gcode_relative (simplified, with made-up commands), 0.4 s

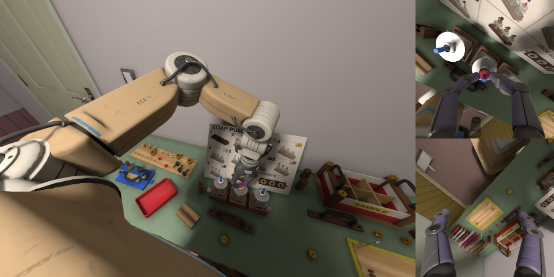R 282 -316 355, 0 0 -100, 50 87 0, 126, tips 0 -74 146, 0 74 147. L 395 116 128, 0 0 -100, 84 -54 0, 14, tips 0 15 146, 0 -16 146. Base. Head 38 42. Camera 90 50 623, 59 45 -67, 61 -79 0

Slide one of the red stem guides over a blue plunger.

T2 G91 G1 X-0.4 Y-0.4 Z-7.4 A0.0 B0.0 C0.0 S0.5
